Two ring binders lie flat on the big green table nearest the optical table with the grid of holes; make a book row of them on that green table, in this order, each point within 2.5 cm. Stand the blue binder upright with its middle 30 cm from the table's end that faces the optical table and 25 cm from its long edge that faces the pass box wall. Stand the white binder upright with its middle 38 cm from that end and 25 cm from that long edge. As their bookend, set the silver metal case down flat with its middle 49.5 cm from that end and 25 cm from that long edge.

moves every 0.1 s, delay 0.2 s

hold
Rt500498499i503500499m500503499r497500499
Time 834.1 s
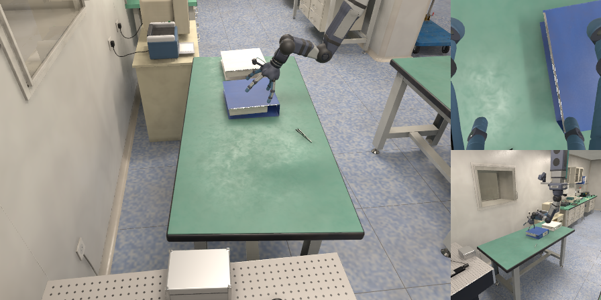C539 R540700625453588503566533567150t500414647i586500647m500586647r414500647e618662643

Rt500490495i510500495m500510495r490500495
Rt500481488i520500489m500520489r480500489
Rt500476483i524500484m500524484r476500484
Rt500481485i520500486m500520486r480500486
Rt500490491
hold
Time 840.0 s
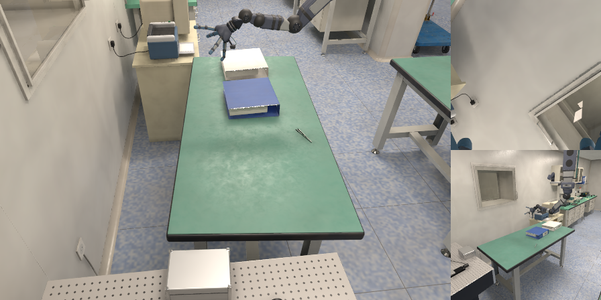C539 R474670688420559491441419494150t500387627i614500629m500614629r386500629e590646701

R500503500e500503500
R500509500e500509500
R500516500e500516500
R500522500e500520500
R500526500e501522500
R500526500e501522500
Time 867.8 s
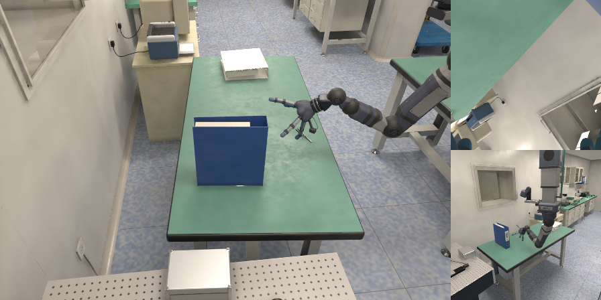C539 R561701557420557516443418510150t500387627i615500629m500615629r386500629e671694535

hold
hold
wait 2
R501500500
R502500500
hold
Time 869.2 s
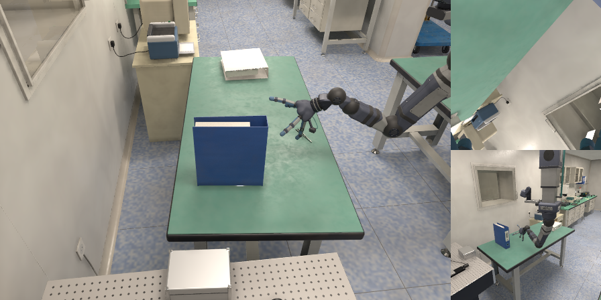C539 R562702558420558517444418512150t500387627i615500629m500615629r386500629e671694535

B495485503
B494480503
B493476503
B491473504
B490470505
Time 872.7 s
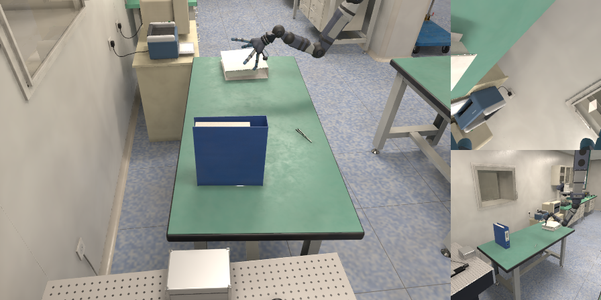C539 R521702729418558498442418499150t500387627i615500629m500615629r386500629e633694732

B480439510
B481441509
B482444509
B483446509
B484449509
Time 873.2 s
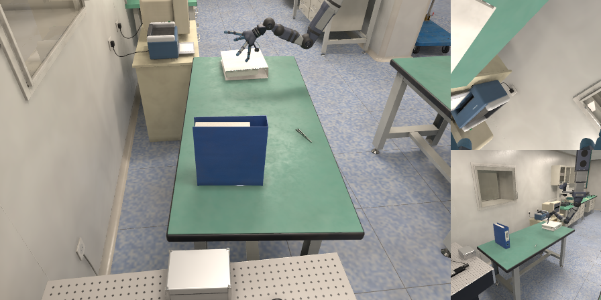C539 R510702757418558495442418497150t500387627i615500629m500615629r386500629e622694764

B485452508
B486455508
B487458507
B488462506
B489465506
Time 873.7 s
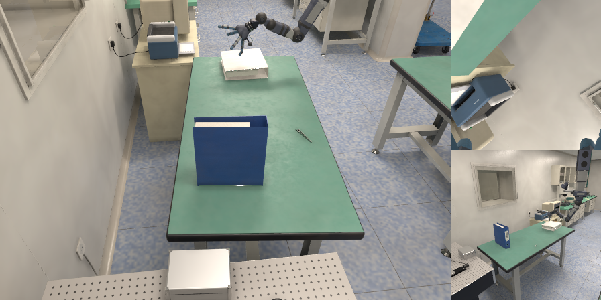C539 R501702779419558492443418495150t500387627i615500629m500615629r386500629e612694790

B490468505
B491472505
B492476504
B493480503
B494484503
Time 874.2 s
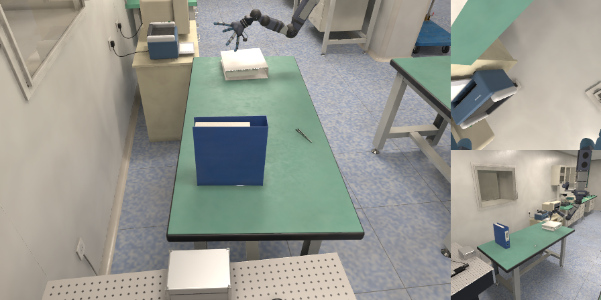C539 R494702794419558490443418494150t500387627i615500629m500615629r386500629e605694807

B496487502
B497491501
B499495501
hold
hold
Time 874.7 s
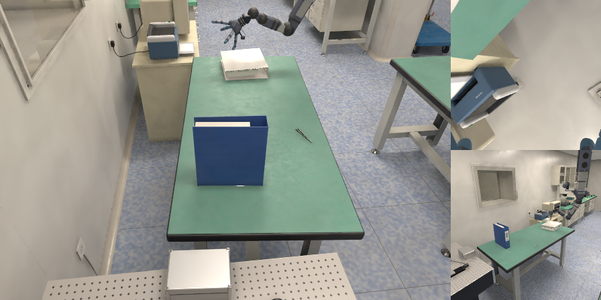C539 R491702801419558490443418493150t500387627i615500629m500615629r386500629e602694815

hold
hold
hold
R493502499
R485504498
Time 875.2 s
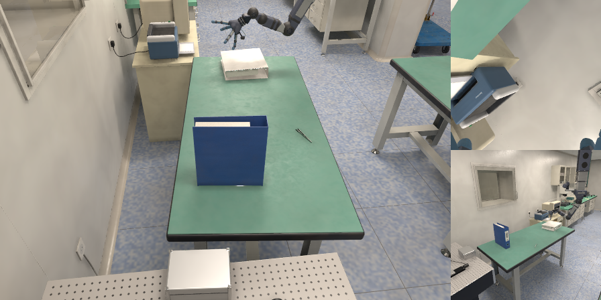C539 R491702801419558490443418493150t500387627i615500629m500615629r386500629e602694815

R474507497500500501500
R466509496500500502500
R460511495500500502500
R459513495500500502500
R467518496500500502500
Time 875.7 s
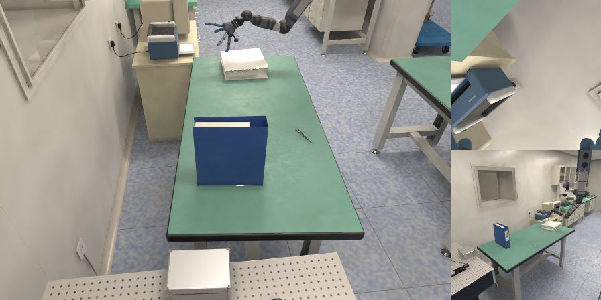C539 R478705799418556489444417493150t500387627i615500629m500615629r386500629e595690814

R477525497
R489532498
R499532500
R511523501
R520512502
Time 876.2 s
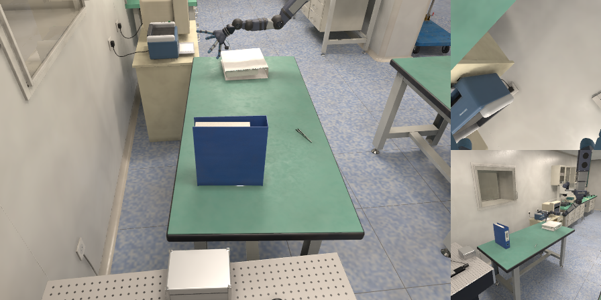C539 R465718797417555490446416493150t500387627i615500629m500615629r386500629e583682812

R528505503
R536506504t500498498
R543505505500500498500t500497497
R546503505500500498500
R548501506500500498500t500496496
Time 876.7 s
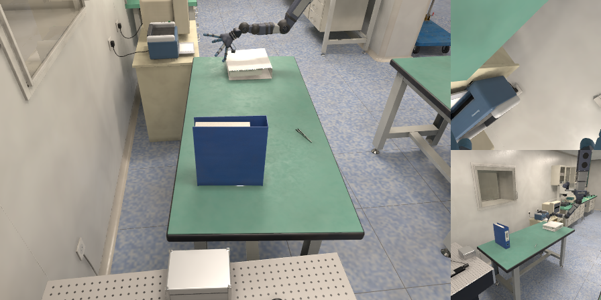C539 R478723799417555489446416493150t500389629i615500629m500615629r386500629e594690814

R550502506500500498500
R551502506500500498500
R552502505500500498500t500496496
R553502506500500498500
R553502506500500498500
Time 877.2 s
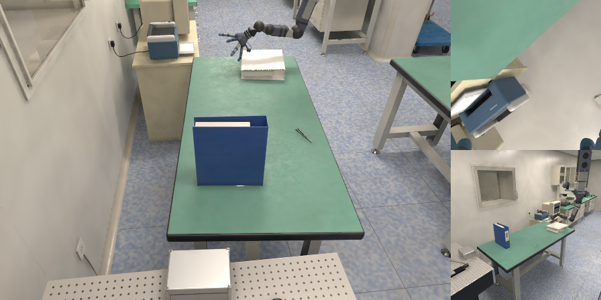C539 R504723802419557489443418493150t500389628i614500629m500615629r386500629e618699817

R552501506500500498500t500494495
R551501505500500498500
R547501505500501498500t500493494
R543502505
R539502505500500499500t500494494
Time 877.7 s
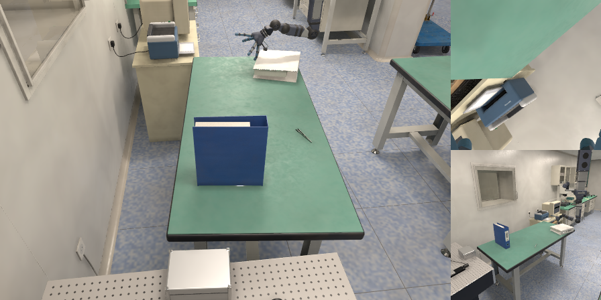C539 R532724806420559489441420493150t500388628i615500629m500615629r386500629e644701820

R538501504500500498500t500494494
R536499504t500494493
R530494504500500500500
R510483502500500504500t500493493
R489472499499500507500
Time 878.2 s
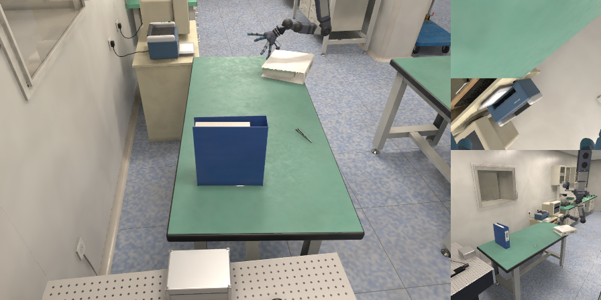C539 R552723808421561490440421492150t500388628i615500629m500615629r386500629e665697823

R478467497499500509500t500496496
R479469498499501508500t500498499
R485476498499500507500t500499499
R490483499499500505500t500499499
R496492500
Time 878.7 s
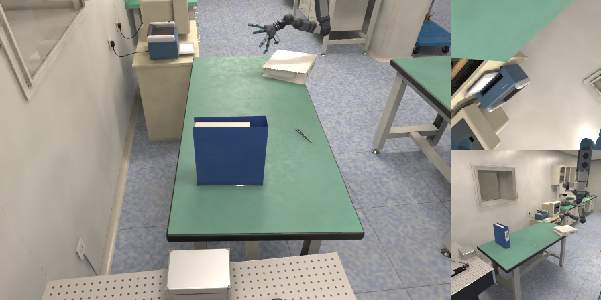C539 R546709807414550489450414494150t500387627i614500629m500615629r386500629e664697824

R498497500
hold
hold
hold
B497503501
B491507502
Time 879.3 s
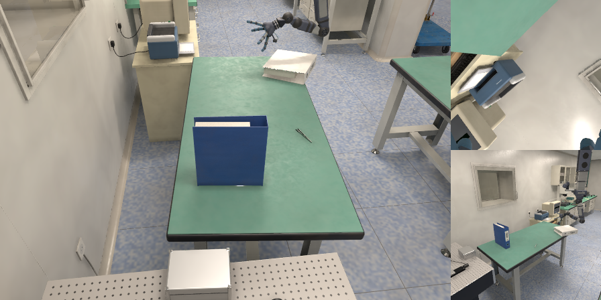C539 R544705807413547489453412494150t500387627i615500629m500615629r386500629e662698823

B484512503
B477517504
B471521506
B465525507
B460529508
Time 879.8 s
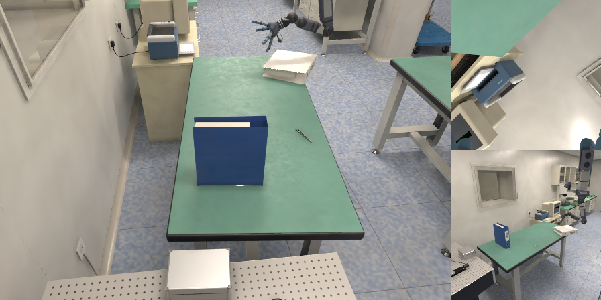C539 R554705807413547488453412494150t500387627i614500629m500615629r386500629e669698823

B455532509
B451535510
B448537510
B446539510
B444541511
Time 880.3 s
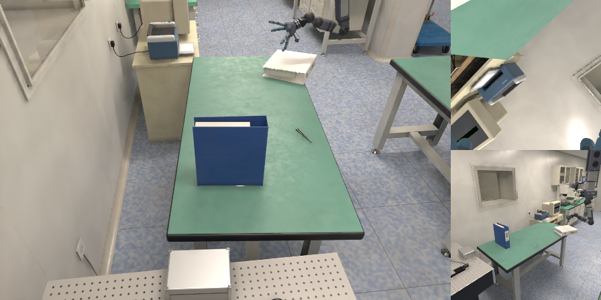C539 R584705807413548485453412492150t500387627i615500629m500615629r386500629e697698827

B443542512
B443541512
B443540511
B445540511
B447539510
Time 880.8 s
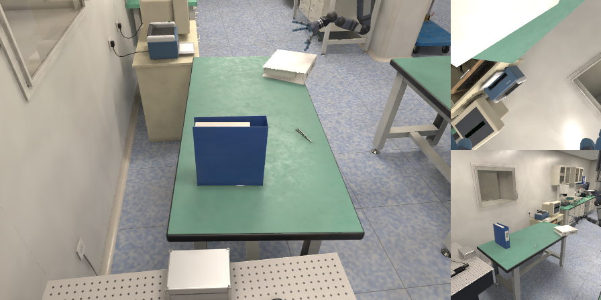C539 R622705809414548481453412490150t500387627i615500629m500615629r386500629e734698833

B450536510
B454533509
B458530508
B463527507
B468523507
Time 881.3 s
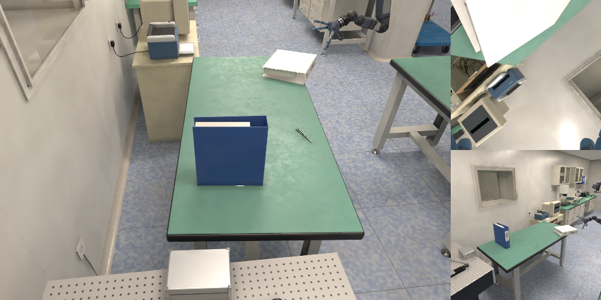C539 R656705812415548478454412489150t500387627i615500629m500615629r386500629e768698841

B474519506
B481514504
B488509502
B494504501
hold
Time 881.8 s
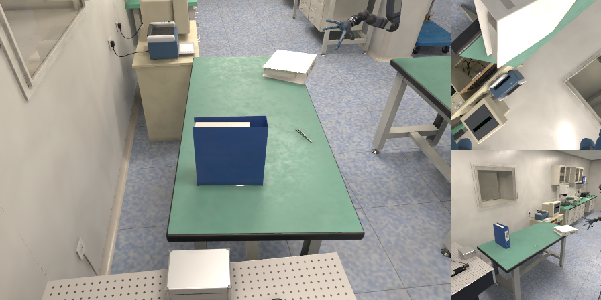C539 R674705813415548476454412488150t500387627i615500629m500615629r386500629e787698845

hold
hold
hold
R497503499498501500500t500501500i499500500m500499500r501500500
R494507498496502500500t500504504i495500503m500495503r505500503
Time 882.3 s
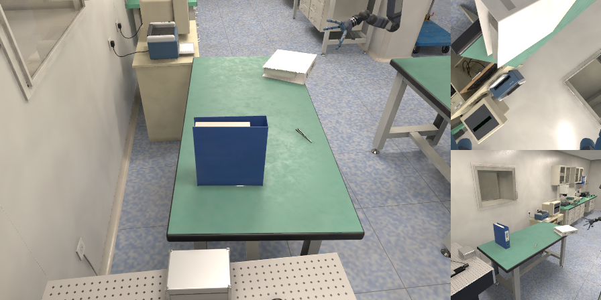C539 R675705814415547476454412488150t500387627i615500629m500615629r386500629e789698846

R490513497493503501500t500507507i491500505m500491505r509500505
R487518496490505501500t500510509i489500507m500489507r510500507
R485523495487506500500t500511508i489500507m500488507r511500507
R484526495485507501500t500512508i489500508m500489508r511500508
R486528495484507501500t500511508i490500507m500490507r510500507
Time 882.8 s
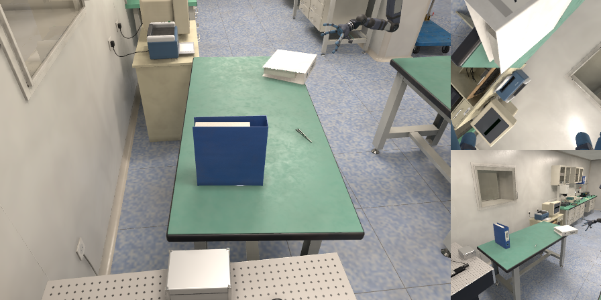C539 R670712812413544476454411502150t500396635i605500635m500605635r395500635e788699846

R488528495484506501500t500510506i494500504m500490507r506500504
R490528496484506501500t500502502i493500504m500494504r507500504
R491528497484506501500t500502501i494500503m500495503r506500503
R493528498484506501500
R496528498484505501500i494500502m500493502r505500502
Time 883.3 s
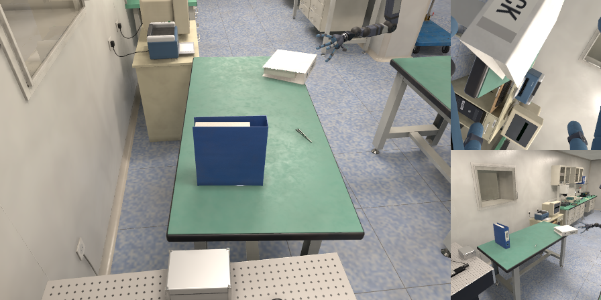C539 R663727809410535475458416534150t500409644i593500643m500592644r407500643e784700845

R498527499484505501500t500510503i483500506m500481506r517500506
R498526499484505501500t500501500i501500500m500501499r500500501
R490523496486503504500t500499500i504500499m500505498r497500499
R479519493489502508500r492500497
R468513491493501511500
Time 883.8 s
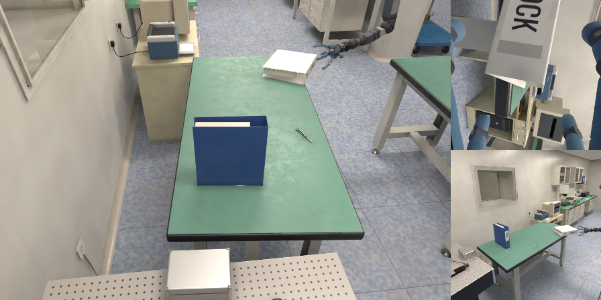C539 R660741808407525474464430561150t500414645i583500647m500582647r416500647e779701844

R464508490496500511500
R467504492497500508500m500501500
R474503493499500505500
R481502495500500502500
R486500496500500501500
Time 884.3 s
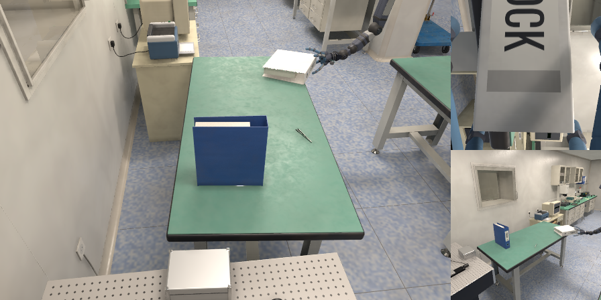C539 R644745804404505473477432570150t500410645i589500645m500589645r411500645e757701836

R492500499
hold
R501501500
hold
Rt500504502i498500501m500498501r502500501
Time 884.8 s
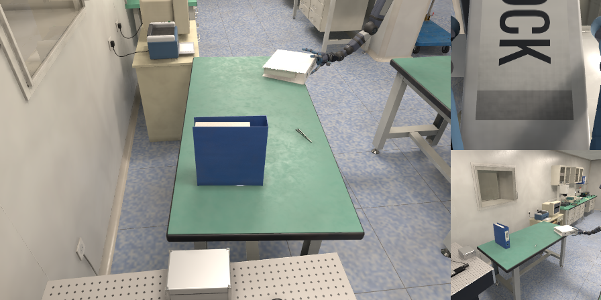C539 R639746802404503473478432570150t500411645i589500645m500589645r411500645e747700833

Rt500507502i495500502m500494502r505500502
Rt500510501i491500501m500491501r509500501
Rt500511500i489500501m500489501r511500501
Rt500506500i489500500m500489500r511500500
Rt500506500i490500500m500490500r510500500
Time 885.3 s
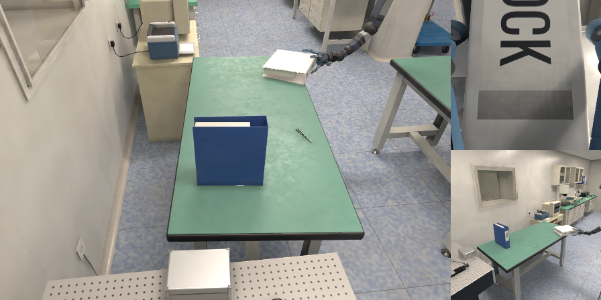C539 R639746802404504473478432570146t500419647i582500647m500582647r418500647e748700834

Rt500506500i489500500m500490500r510500500
Rt500507500i489500500m500489500r511500500
Rt500507500i489500500m500489500r511500500
Rt500507500i489500500m500488500r512500500
Rt500507500i501500500m500501500r511500500
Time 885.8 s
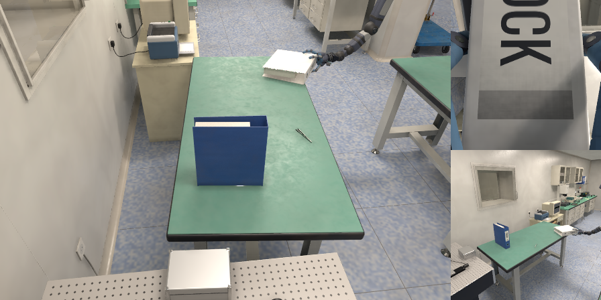C539 R639746802404504473478432570119t500430647i565500647m500566647r434500647e748700834

Rt500508500r501500500
Rt500502500i491499500m499490500r508500500
Rt500513500i467499496m498467496r526501497
Rt500526498i450499489m499450489r543501490
Rt500532496i450498486m498449486r547503486
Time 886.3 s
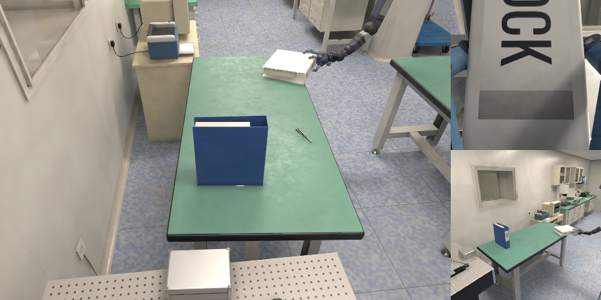C539 R639746802404504474478432570110t500437647i563501647m501563647r442499647e748700834

R500500500i455493488m493455488r545506487
R497496499501500499500t500531495i457489488m488458488r542509487
R494489499504500497500i457487488m487458488r541510487
R489478497507499496500i458485488r542512487
R484470496511499495500t500529496i458483488r542515487
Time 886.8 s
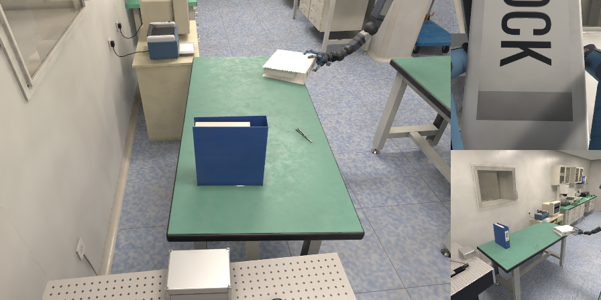C539 R639745802404505474478430568098t500440647i554508646m506554646r447494646e748700834

R482462495514498493500i458481487m488458488r542516486
R481458495515498492500
R481459495516497492500i458479487m486459488r542518486
R480460494516497493500i458477487r542519486
R479462495516497493500
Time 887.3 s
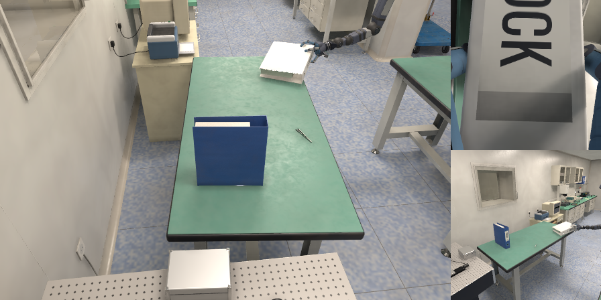C539 R631728800406521473468419549097t500440647i554507646m506553646r447493646e753701835

R480464495516496493500i458475486m484459487r543521485
R480466496517495494500i458474486r543522485
R480467496517495494500i458473486m483459488r543523485
R479469496516495495500i458471485m482459487r543524484
R480472496516495495500
